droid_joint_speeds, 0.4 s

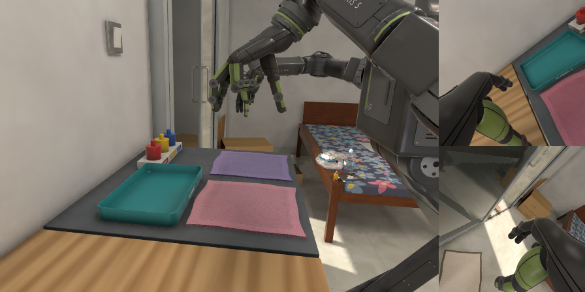R joints 104 75 -104 108 -125 96 -79, 455 -480 135, 3 -3 -100, 34 -94 4, 70, tips 15 5 125, 24 89 126, 6 89 125, -10 40 66, -21 39 60. L joints 86 62 -52 125 76 -101 55, 423 252 268, 0 0 -100, -100 0 0, 96, tips 15 12 123, 24 -105 124, 6 -106 125, -10 -40 66, -21 -39 60. Torso joints 395. Base. Camera 416 800 346, 10 -96 -28, -99 -11 2

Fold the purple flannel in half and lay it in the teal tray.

[-0.04, 0.12, 0.01, 0.34, -0.07, -0.23, -0.26, 0.40, 0.000, 0.015, 0.000, -0.001, -0.007, 0.000, 0.000, -0.011, 0.000, 0.000, 0.000, 0.000, 0.000, 0.000, -0.003, -0.10, -0.36, -0.17, 0.15, -0.24, -0.02, 0.34, 0.09, 0.000, -0.024, 0.005, 0.001, 0.019, 0.004, 0.000, 0.012, 0.000, 0.000, 0.000, 0.000, 0.000, 0.001, -0.003, 0.000, -0.001, 0.000, -0.001]
